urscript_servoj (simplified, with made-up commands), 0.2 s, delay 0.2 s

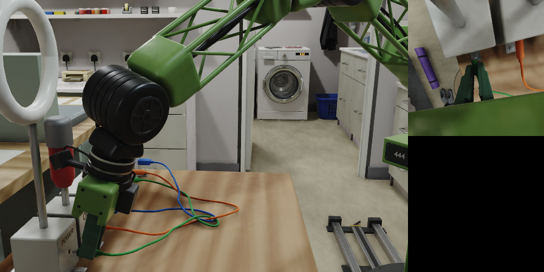R joints -10 58 62 -15 48 52, 1134 148 32, 25 -15 -96, -54 -84 0, 10. Torso joints 550. Camera 1234 729 369, -44 -86 -26, -89 45 -1
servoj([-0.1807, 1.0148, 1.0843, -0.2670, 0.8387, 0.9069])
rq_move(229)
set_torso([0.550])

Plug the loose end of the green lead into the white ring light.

servoj([-0.1756, 1.0258, 1.0592, -0.2700, 0.8573, 0.8988])
rq_move(255)
